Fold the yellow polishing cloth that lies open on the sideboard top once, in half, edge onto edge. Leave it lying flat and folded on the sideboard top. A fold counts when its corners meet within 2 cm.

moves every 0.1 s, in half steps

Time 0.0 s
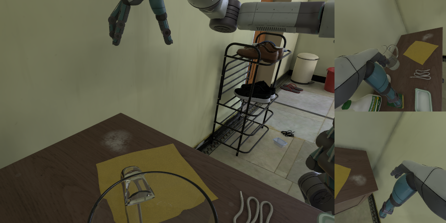C528 R480535416501600500400501491119t521486652i530630654m506630655e557529510 L550533290501600500599500510119t521513652i530370654m506370654e643544226

hold
R503504493500494500500t500503501i500497501m500496500
R507510483500482500500t500507501i500493501m500493500
R510518470500476500500t500510501i500490501m500490500
R513524461500474500500t500511500i500490500m500489500
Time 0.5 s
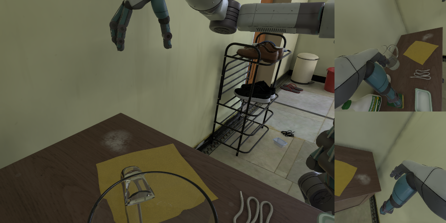C528 R482538411501600500402501478105t522495653i530620655m506622654e557530510 L550533290500600500599500510119t521513652i530370654m506370654e643544226

R517532448500474500500t500510500i500490500m500489500
R519538441500474500500t500510500i500490500m500489500
R523540439498474501500t500511500i500490500m500489500
R523540439498474501500t500511500i500490500m500489500
R523542439500474500500t500511500i500489500m500489500
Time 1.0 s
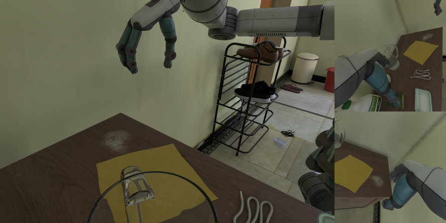C528 R487548396500600500411500455072t521512653i530604655m506604655e555536505 L550533290500600500599500510119t521513652i530370654m506370654e643544226

R521544440500474500500t500511500i500489500m500489500
R521546440499474498500t500510500i500489500m500489500
R519548441499474498500t500509500i500489500m500489500
R519548444498474501500t500509500i500494500m500495500
R519550444498474501500t500502500i500496500m500496500
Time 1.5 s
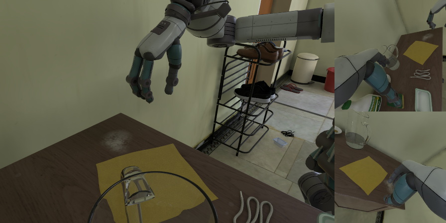C528 R492560380500600500424500435043t521526653i530589655m506590655e552543498 L550533290501600500599500510119t521513652i530370654m506370654e643544226

R520554449500474500500t500503500
R516556451500474500500t500501500i500497500
R513554461498474501500t500508498i500493498m500497499
R510550473497474500500t500502500i500500499m500499500
R507540485499474498500i500502500
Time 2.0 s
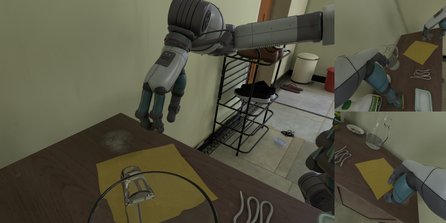C528 R496574370500600500442500419035t521530653i530585654m506587654e552550493 L550533290500600500599500510119t521513652i530370654m506370654e643544226

R503532493500474500500
R500518497498482501500m500501500
R500508500500492500500
hold
hold
hold
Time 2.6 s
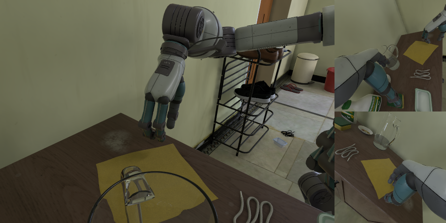C528 R496577369500600500451500413038t521529653i530587654m506588654e552553493 L550533290500600500599500510119t521513652i530370654m506370654e643544226

R502510499
R503524498
R506540498499502498500
R506548498499504498500
R504544499
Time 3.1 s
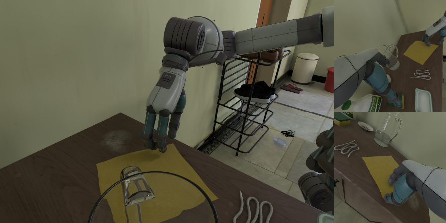C528 R498586369501600500450500414039t521529653i530587654m506588654e554556493 L550533290500600500599500510119t521513652i530370654m506370654e643544226

R503532498498502501500
R502518499
R500512500
hold
R499510498
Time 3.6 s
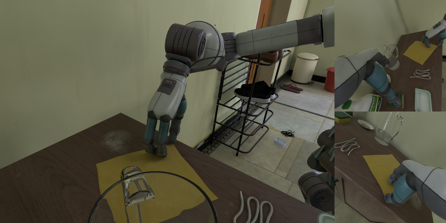C528 R498588369500600499449500414039t521529653i530587654m506588654e554558493 L550533290500600500599500510119t521513652i530370654m506370654e643544226

R500508500
R500508500t501500500
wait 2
R500508500500500500500t501502500i500498500m500498500
R499508498502500499500t501501500i500499500m500499500
R498506497t501503500i500498500
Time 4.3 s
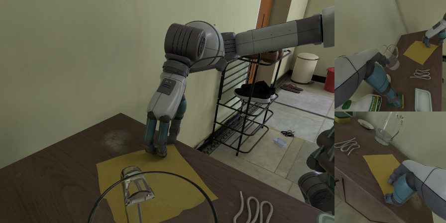C528 R498588368501600500449500414037t521529653i530586654m506587654e554558493 L550533290500600500599500510119t521513652i530370654m506370654e643544226

R498506497t501507499i500496499m500498499
R498508497t501509498i500495499
R498506497m500497499
R498506497i500497500m500498500
Rt500503500
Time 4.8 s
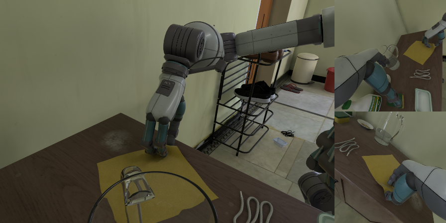C528 R497589367501600500449500414024t522537651i530581653m506584653e554558492 L550533290500600500599500510119t521513652i530370654m506370654e643544226

Ri500499500
Rt500502500i500499500m500499500
Rt500502500i500498500m500498500
Rt500502500
Rt500502500i500498500m500498500
R499506498t500502500i500497500m500498500
hold
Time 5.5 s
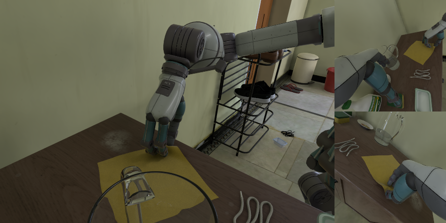C528 R497589367501600500449500414018t522541652i529578653m506580654e554558492 L550533290500600500599500510119t521513652i530370654m506370654e643544226

R499506498t500502500m500498500
R497506500t500503500i500498500m500498500
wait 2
Rt499501500m500499500
Rt499499500
Rt499498501i500501501
Rt499499500
R499508498t499503500i500498500m500499500
R499508498t500504499i500498499m500498500
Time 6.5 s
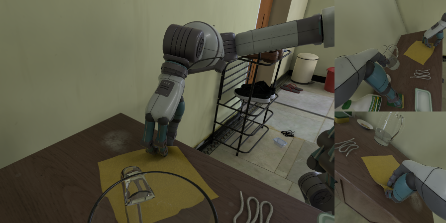C528 R497588367501600500449500414014t522542652i529575654m506577654e553558491 L550533290500600500599500510119t521513652i530370654m506370654e643544226

R499506498
Rt500505499i500498500m500498500
R498506497
R498506497
Rm500499500
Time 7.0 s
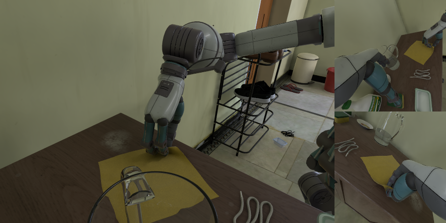C528 R497589366501600500449500414006t522546651i529571653m506574653e553558491 L550533290500600500599500510119t521513652i530370654m506370654e643544226

Rt499499501i500502501
Rt499498501m500500501
Rt499497501i500503501
Rt499498501i500501501
R499506498t500502500i500499500m500498500
R499504498t500505498i500497499m500497499
Rt500506498i500496499
R498504497t500506498
Rm500499500
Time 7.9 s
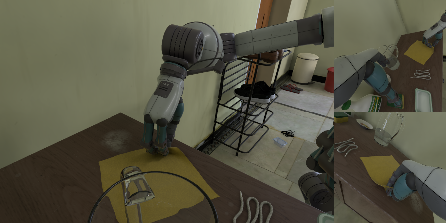C528 R496589366501600500449500414000t522549651i529568653m506571653e553558490 L550533290500600500599500510119t521513652i530370654m506370654e643544226

R499502498
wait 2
R500500500
R500496500
R499492498
R499484498m500499500
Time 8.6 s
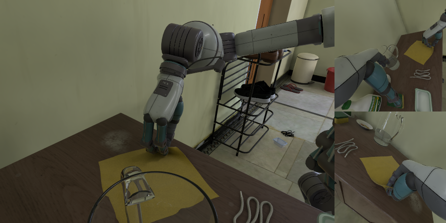C528 R496588365501600500449500414000t522550651i529568653m506570653e553558490 L550533290501600500599500510119t521513652i530370654m506370654e643544226

R500476500
R499474498
R495478494i500498499
R492484489
R492490486
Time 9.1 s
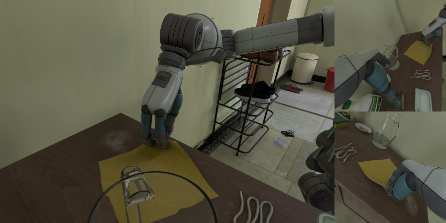C528 R495582364501600500449500414000t522550651i529569653m506570653e551555488 L550533290500600500599500510119t521513652i530370654m506370654e643544226

R496496491
hold
R500500500
hold
R499500498500504500500
R497498485501514502500
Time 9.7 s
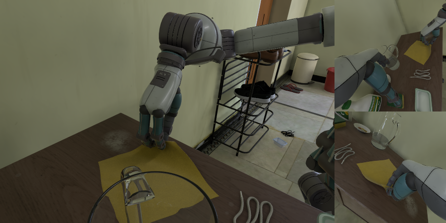C528 R494582363501600500447501415000t522550651i529569653m506570653e550554487 L550533290500600500599500510119t521513652i530370654m506370654e643544226

R493498473500526503500
R489498461500530503500
R486498461500532500500
R487498458500532500500
R482498459501532502500
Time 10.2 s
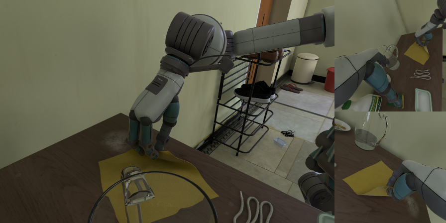C528 R491581353501600500426501433000t522550651i529569653m506570653e547554477 L550533290501600500599499510119t521513652i530370654m506370654e643544226

R481498460500532503500
R481498460498532501500
R479500464500532500500
R476500463501532502500
R473500466501532502500
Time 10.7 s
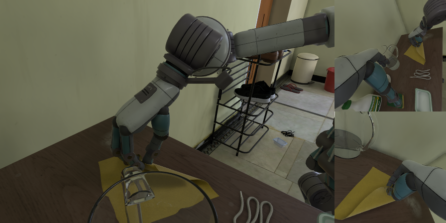C528 R485581343501600500409501458000t522550651i529569653m506570653e544552463 L550533290501600500599500510119t521513652i530370654m506370654e643544226

R471502467501532502500
R467502472498530501500
R465506479498530501500
R461508494501532502500e495484462
R464510504501532502500e491470474
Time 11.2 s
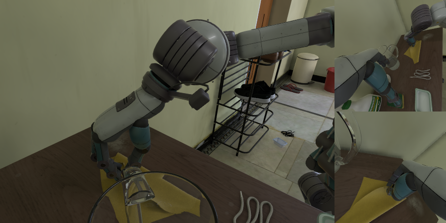C528 R476583338501600500401501486000t522550651i529569653m506570653e542549449 L550533290501600500599500510119t521513652i530370654m506370654e643544226

R468510521501532502500e493474487
R475510530500532500500e496476501
R485510533500532500500e495472506
R491508529501528502500e496478505
R496504518501518502500e500494500
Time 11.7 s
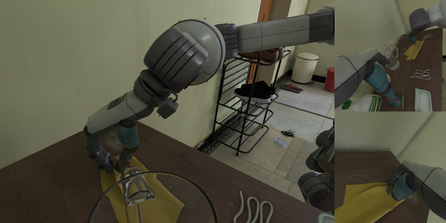C528 R471585345500600500401500514000t522550651i529569653m506570653e540543448 L550533290500600500599500510119t521513652i530370654m506370654e643544226

hold
hold
hold
R497502507500504500500e497492502
R492504516500510500500e497482510
R487506529500512500500e496476515
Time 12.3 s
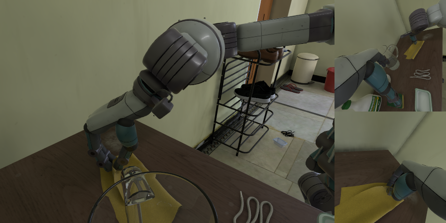C528 R470585347500600500402500518000t522550651i529569653m506570653e540541449 L550533290501600500599499510119t521513652i530370654m506370654e643544226

R483506535500512500500e499484518
R488506531500512500500
R491504519500512500500
R496502508500508500500
hold
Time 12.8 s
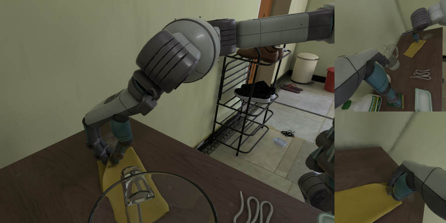C528 R467587353500600500404500528000t522550651i529569653m506570653e540539451 L550533290501600500599500510119t521513652i530370654m506370654e643544226

hold
R500498500
R500496500t500500501i500500501m500502500
R500494500t500493502i500505501m500505501
R500492500t500489502i500508501m500507501
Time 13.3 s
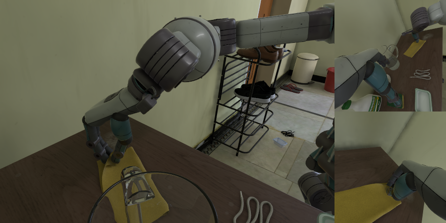C528 R467586353500600500404500528005t522547652i529571654m506573654e540539451 L550533290500600500599500510119t521513652i530370654m506370654e643544226

R500486500m500506501
R502482499500502500500
R505480494501510502500e496474488
R512482486501518504500t500499500e494462475
R521486475502522506500e496466464
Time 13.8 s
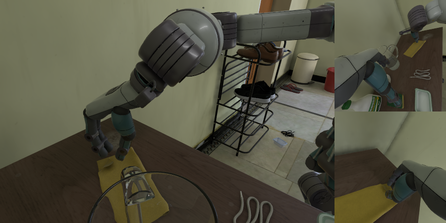C528 R469581351498600501407498537018t522539653i529577654m506578654e539534449 L550533290501600500599499510119t521513652i530370654m506370654e643544226

R528496467504522505500e498472452
R530508463504522505500e498470447
R527518466504522505500e500470446
R521528475504522505500e501478447
R516532481504522505500e504496455
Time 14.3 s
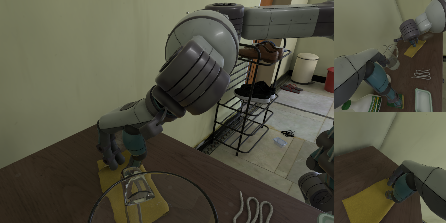C528 R475585344493600504417492555018t522539653i529577654m506578654e539527436 L550533290501600500599500510119t521513652i530370654m506370654e643544226

R507524490502514503500
R503516498
hold
hold
hold
R499502498t499499501
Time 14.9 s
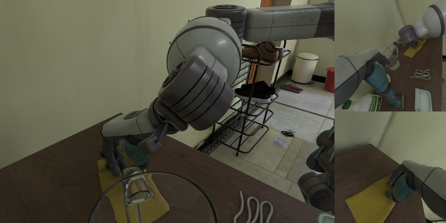C528 R476588343493600505419491558018t522539653i529577654m506578654e539528432 L550533290500600500599500510119t521513652i530370654m506370654e643544226

hold
R500504500t499498501
R500506500
R500508500
hold
Rt500497500
R498508501
hold
Rt500496501
Ri500509500m500509500
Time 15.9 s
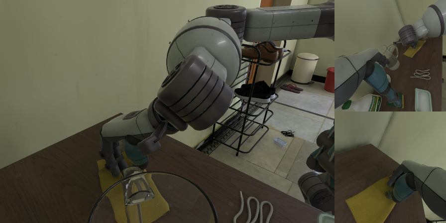C528 R476588343493600505419491558018t521539653i529577654m506578654e539528432 L550533290500600500599500510119t521513652i530370654m506370654e643544226

Ri500510501
Ri500516502m500514503
Ri500516502m500516504
Ri500516501m500516503
Ri500516500m500516502
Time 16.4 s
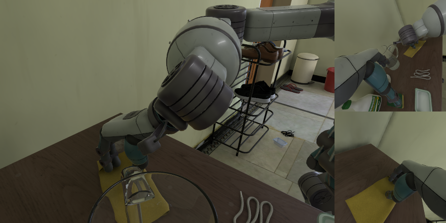C528 R476588343493600505419491558042t521539653i529601656m506601658e539528432 L550533290500600500599500510119t521513652i530370654m506370654e643544226

Ri500516499m500516501
Ri500516499m500515500
Ri500512499m500514499
Ri500509499m500512498
Ri501508498m500512497
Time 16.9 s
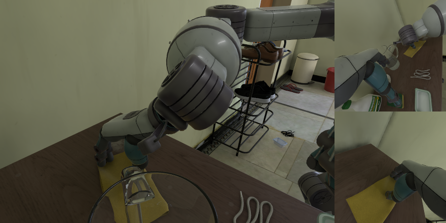C528 R476588343493600505419491558064t521539653i530622655m506623658e539528432 L550533290500600500599500510119t521513652i530370654m506370654e643544226

Ri501507499m500511497
Ri500505499m500509497
Ri500504499
Ri500507498
Ri500505499
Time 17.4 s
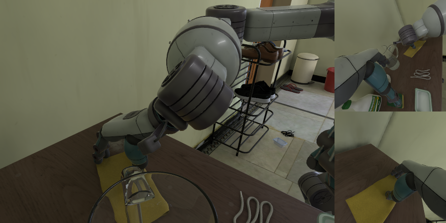C528 R476588343493600505419491558075t521538653i530633652m506634654e539528432 L550533290500600500599500510119t521513652i530370654m506370654e643544226

Ri500504499
R498508501499500498500
R497508502496500495500
R497508502496500491500i500501500
R497508502496500491500
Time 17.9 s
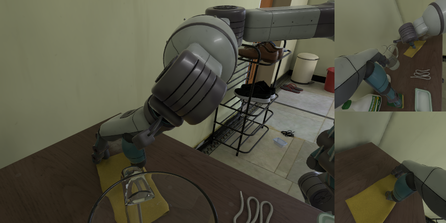C528 R476588343497600502419497559076t521538653i530635652m506634654e539528433 L550533290500600500599500510119t521513652i530370654m506370654e643544226

R497506502494500492500
R498502501494500492500
R498502501i500502499
R500504500499500498500
R500504500
hold
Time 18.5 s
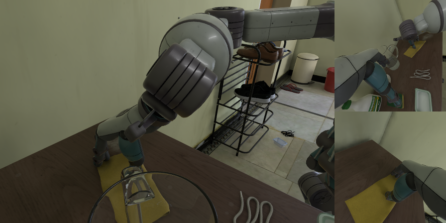C528 R475588343502600499419502559076t521537654i530632653m506634654e539529435 L550533290500600500599500510119t521513652i530370654m506370654e643544226

hold
R497500502
R494496505
R490490507
R490480507
R492468506
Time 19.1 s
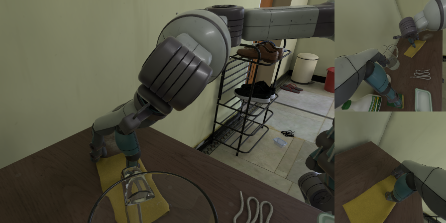C528 R474585344502600499419502559077t521536654i530632653m506634654e539528435 L550533290501600500599500510119t521513652i530370654m506370654e643544226

R494460505
R497472502
hold
hold
R487500512502490503500
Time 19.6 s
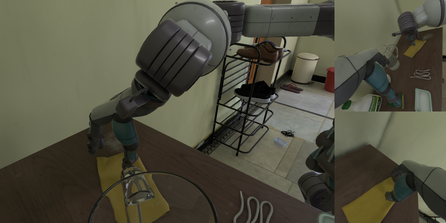C528 R473581345502600499419502558077t521536654i530632653m506634654e539525436 L550533290501600500599500510119t521513652i530370654m506370654e643544226

R475500523506480508500
R467506529505474511500
R467514526505474511500
R466520522505476511500
R471524514501476509500
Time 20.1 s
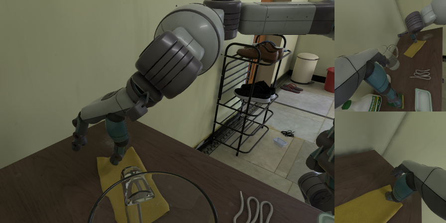C528 R464584351492600504408491538077t521536654i530632653m506634654e538524445 L550533290500600500599500510119t521513652i530370654m506370654e643544226

R475522510501484504500
R480516510
R480510507
R479506508
R477502509
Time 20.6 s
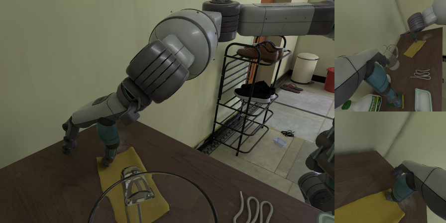C528 R458587354491600504406490534077t521536654i530632653m506634654e538525447 L550533290500600500599500510119t521513652i530370654m506370654e643544226

R477500509
R479500508
R482502506
R486504505
R491506504
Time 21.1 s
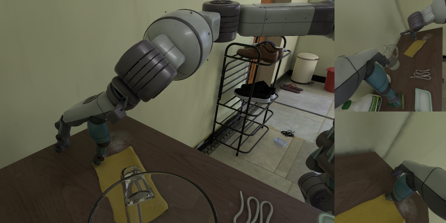C528 R453587356491600504406490534077t521536654i530632653m506634654e538526446 L550533290500600500599500510119t521513652i530370654m506370654e643544226

R496504501
R498502501
R498494501
R494482502
R494466502499500498500
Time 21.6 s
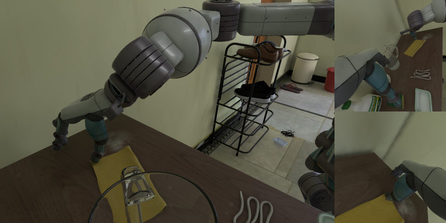C528 R452585356491600503406490534077t521536654i530632653m506634654e538525446 L550533290501600500599499510119t521513652i530370654m506370654e643544226

R494454502498500497500
R495446504498500494500
R497448502498500494500
R499468498
hold
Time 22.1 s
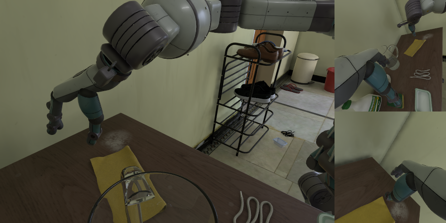C528 R451574356495600502406495534077t521536654i530632653m506634654e538519446 L550533290500600500599500510119t521513652i530370654m506370654e643544226

R500498500
R498500501
hold
hold
R503484508499496498500t500469500i500479502m500478501
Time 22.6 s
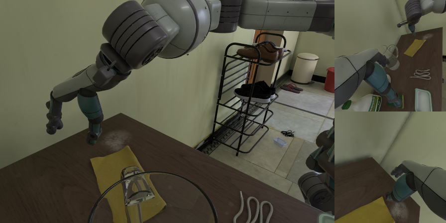C528 R451574356495600502406495534077t521535654i530632653m506634654e538519446 L550533290500600500599500510119t521513652i530370654m506370654e643544226

R507466517500494497500t500466500i500483502m500480501
R514450529500492497500t500468499i500490501m500489500
R523446538500490497500t500481498i500506499m500504499
R530446555499490498500t500486499i500508500m500509499
R535448566498492497500t500488499i500510499m500511500
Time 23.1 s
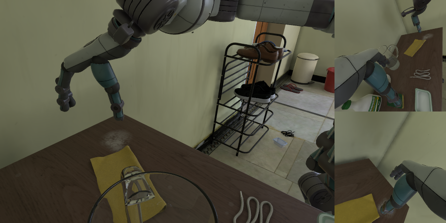C528 R457561367496600501403496526110t521492653i530623655m506623654e539513459 L550533290500600500599500510119t521513652i530370654m506370654e643544226

R541456574499492496500t501491499i500509499m500509500
R544460577499492496500
R546468578499490496500
R546474578499490496500t500499500
R542478571500492497500
